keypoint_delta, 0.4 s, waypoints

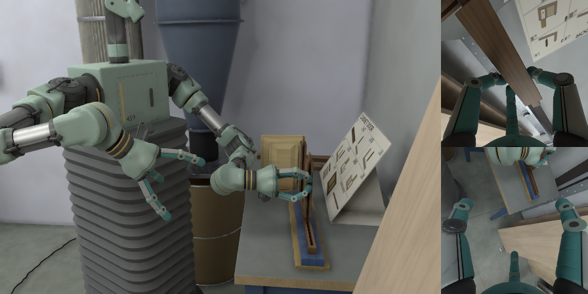R -116 340 782, 62 71 33, 58 -13 -81, 142, tips 0 -82 147, 71 41 147, -71 41 147. L 242 424 973, 100 3 -6, 6 1 100, 31, tips 0 32 147, 11 -16 142, -12 -16 142. Base. Camera 600, -1 31 95, 100 2 0

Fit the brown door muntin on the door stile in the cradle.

R500500500500500499500500499m500500500 L500512500499501484501501514t500487496i502509499m500509499 B500500500
